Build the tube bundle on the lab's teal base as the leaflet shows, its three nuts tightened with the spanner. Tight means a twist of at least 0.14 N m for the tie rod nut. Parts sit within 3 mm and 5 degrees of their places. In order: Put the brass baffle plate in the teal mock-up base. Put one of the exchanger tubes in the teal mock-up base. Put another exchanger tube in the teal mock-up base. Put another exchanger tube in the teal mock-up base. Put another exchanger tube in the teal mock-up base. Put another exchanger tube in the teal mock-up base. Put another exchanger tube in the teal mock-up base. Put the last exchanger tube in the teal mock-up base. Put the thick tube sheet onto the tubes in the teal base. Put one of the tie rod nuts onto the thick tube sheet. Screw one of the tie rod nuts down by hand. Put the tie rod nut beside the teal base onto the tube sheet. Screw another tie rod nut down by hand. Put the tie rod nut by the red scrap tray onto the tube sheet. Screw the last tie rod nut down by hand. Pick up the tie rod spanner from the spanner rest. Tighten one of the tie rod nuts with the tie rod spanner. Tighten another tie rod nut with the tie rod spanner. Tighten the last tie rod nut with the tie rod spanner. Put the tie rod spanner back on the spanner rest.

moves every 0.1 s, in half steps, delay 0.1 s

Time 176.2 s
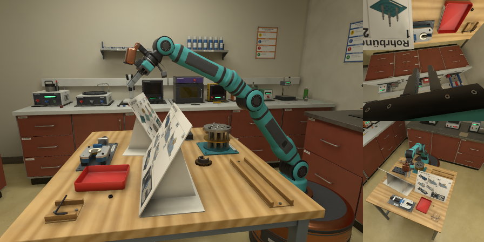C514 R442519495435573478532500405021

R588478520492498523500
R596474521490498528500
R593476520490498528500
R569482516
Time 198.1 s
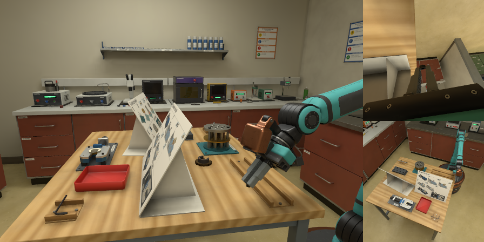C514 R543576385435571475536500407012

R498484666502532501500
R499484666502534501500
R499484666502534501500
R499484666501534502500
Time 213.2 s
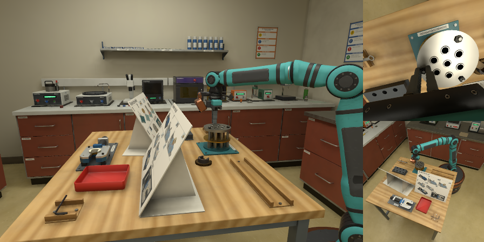C514 R544573537500600500490500401012

R500496500502658500500
R500496500503658501500
R500496500503658501500
R500496500501658501500
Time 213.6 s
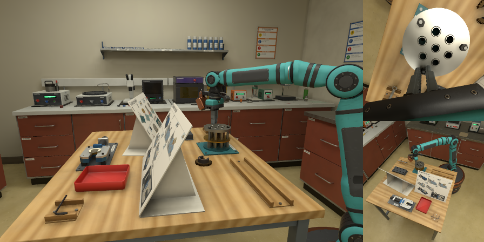C514 R544573537500600500420500441012

R500496500502658501500
R500496500502658501500
R502496500502658500500
R502496500502660500500
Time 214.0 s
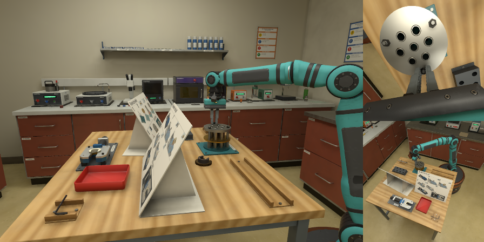C514 R544573537500600500402500519012

R502496500502660500500
R502496499500658500500
R503496500500658500500
R503496500500658500500
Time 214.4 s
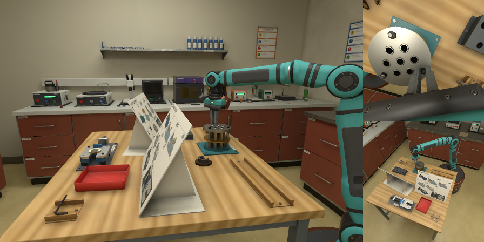C514 R544573537500600500448500586012

R503496499500658500500
R503496499500658500500
R502496498500638500500
R502496500500594500500
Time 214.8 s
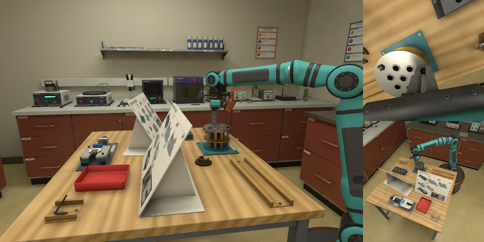C514 R544573537500600500518500598012

hold
R502496499500520500500
hold
hold
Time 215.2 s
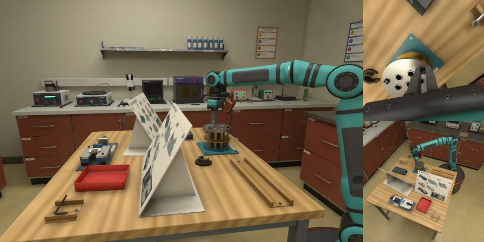C514 R544573537500600500547500588012

hold
hold
R504496498500500500510
R504496498500500500509
hold
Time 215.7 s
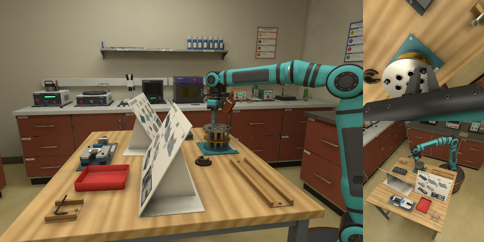C514 R544573537500600500547500588022

hold
R502498499500480500500
R502498499500436500500
R502498499500392500500
R501496497500362500500
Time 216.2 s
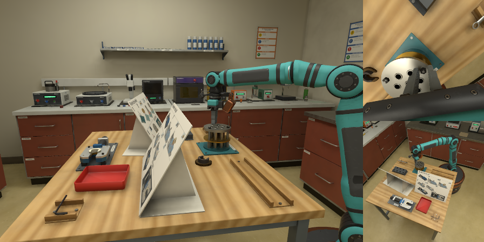C514 R544573537500600500539500592021

R501496498500348500500
R502496498502344500500
R502498498502342500500
R503498499502342501500
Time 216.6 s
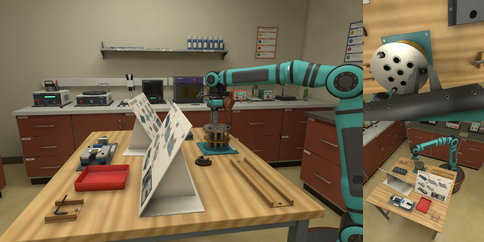C514 R544573537500600500457500590021

R504498498500342500500
R503496497500342500500
R503496498500342500500
R502496499500342500500
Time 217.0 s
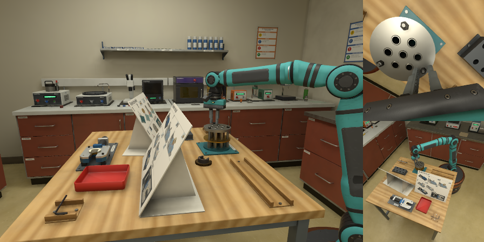C514 R544573537500600500408500539021

R502498500500342500500
R502498498500342500500
R502498498500342500500
R503496499499342502500
